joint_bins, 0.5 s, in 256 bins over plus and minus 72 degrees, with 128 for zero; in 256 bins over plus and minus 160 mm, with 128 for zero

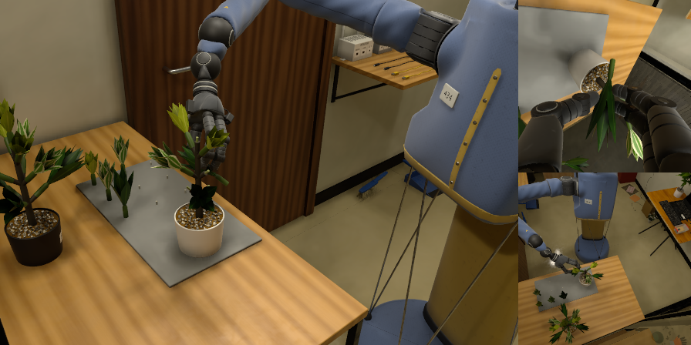R joints 107 59 -111 116 -29 16 49, 762 -129 177, 24 75 -62, -38 66 65, 19, tips 0 -20 174, 15 20 176, -15 23 177. Torso joints 624. Base. Camera 1019 827 772, -33 -78 -53, -93 36 4

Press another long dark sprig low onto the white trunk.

119 124 133 110 148 138 128 7 128 128 128 128 128 128 128 128 128 127 128 128 128
